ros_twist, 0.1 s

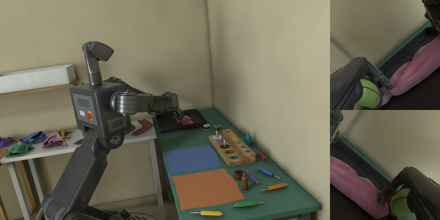R 591 12 62, 41 -26 -87, 77 -42 49, 0, tips 11 54 117, 20 40 121, 4 61 123, -12 53 119, -27 50 109. L 693 150 52, 32 -32 -89, -61 65 -45, 0, tips 10 -47 119, 22 -47 125, 4 -59 124, -11 -42 119, -28 -49 110. Base. Camera -658 -1250 663, 64 71 -29, 71 -69 -12

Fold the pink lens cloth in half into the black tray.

right_twist: {linear: {x: -0.044, y: 0.044, z: -0.040}, angular: {x: 0.04, y: -0.04, z: 0.08}}
right_gripper: {position: 0.000}
right_thumb: {thumb_x: 0.000, thumb_y: 0.000, thumb_z: 0.000}
right_index: {index_x: 0.000, index_y: 0.000, index_z: 0.000}
right_middle: {middle_x: 0.000, middle_y: 0.000, middle_z: 0.000}
right_ring: {ring_x: 0.000, ring_y: 0.000, ring_z: 0.000}
right_little: {little_x: 0.000, little_y: 0.000, little_z: 0.000}
left_twist: {linear: {x: -0.052, y: 0.043, z: -0.044}, angular: {x: 0.00, y: 0.00, z: 0.00}}
left_gripper: {position: 0.000}
left_thumb: {thumb_x: 0.000, thumb_y: 0.000, thumb_z: 0.000}
left_index: {index_x: 0.000, index_y: 0.000, index_z: 0.000}
left_middle: {middle_x: 0.000, middle_y: 0.000, middle_z: 0.000}
left_ring: {ring_x: 0.000, ring_y: 0.000, ring_z: 0.000}
left_little: {little_x: 0.000, little_y: 0.000, little_z: 0.000}
cmd_vel: {linear: {x: 0.000, y: 0.000}, angular: {z: 0.00}}
